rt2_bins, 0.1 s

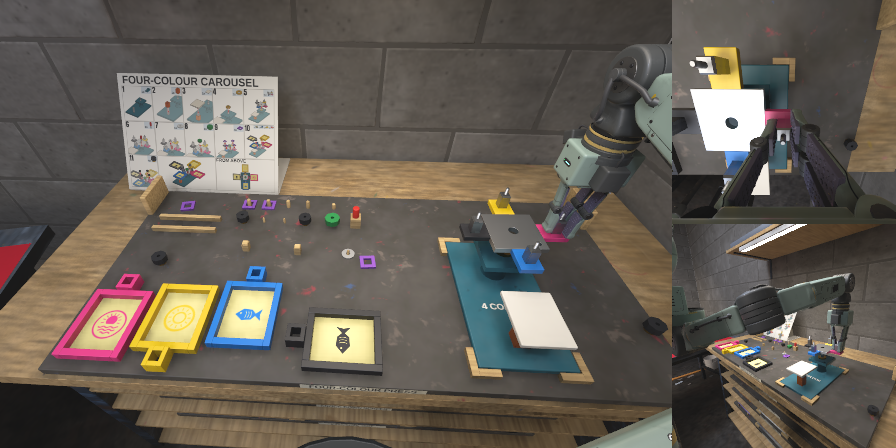R 681 -355 168, -1 0 -100, 2 -100 0, 16. Base. Camera 239 5 553, 73 5 -68, 7 -100 0

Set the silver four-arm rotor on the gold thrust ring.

0 128 128 126 129 128 128 254 128 128 128
